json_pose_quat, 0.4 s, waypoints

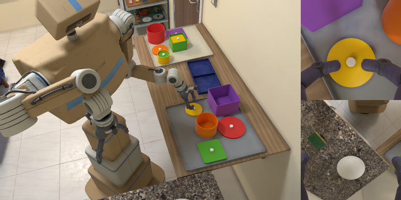R 352 -209 1317, 0 0 -100, 0 100 0, 126, tips 0 -74 146, 0 74 147. L 365 384 956, 47 18 -87, 35 -94 0, 28, tips 0 23 130, 0 -22 131. Base. Camera 805 -495 2095, -44 51 -74, 81 58 -9
{"right": {"position": [0.352, -0.209, 1.317], "rotation": [0.001, -0.001, -1.000, 0.000], "gripper": 0.126, "thumb": [0.000, -0.074, 0.146], "index": [0.000, 0.074, 0.147]}, "left": {"position": [0.365, 0.384, 0.956], "rotation": [0.046, -0.950, -0.174, -0.254], "gripper": 0.028, "thumb": [0.000, 0.023, 0.130], "index": [0.000, -0.022, 0.131]}, "base": [0.000, 0.000, 0.000]}

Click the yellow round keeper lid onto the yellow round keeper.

{"right": {"rotation": [0.000, 0.000, -1.000, 0.000]}, "left": {"position": [0.365, 0.386, 0.944], "rotation": [0.046, -0.950, -0.174, -0.255], "thumb": [0.000, 0.022, 0.130]}}
